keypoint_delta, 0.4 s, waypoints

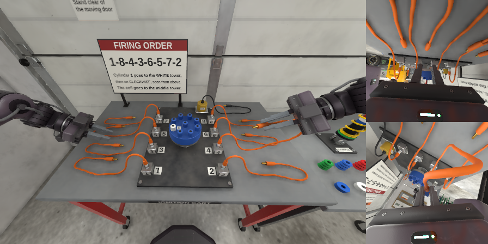R 265 271 277, -79 59 15, 21 50 -84, 13. L -305 378 324, 83 56 7, -9 0 100, 24. Base. Head 0 43. Camera 442, 0 69 73, 100 0 0

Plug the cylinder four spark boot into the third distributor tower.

R419436464534533516543528552 L500500500500500499500501499 B500500500 E500500
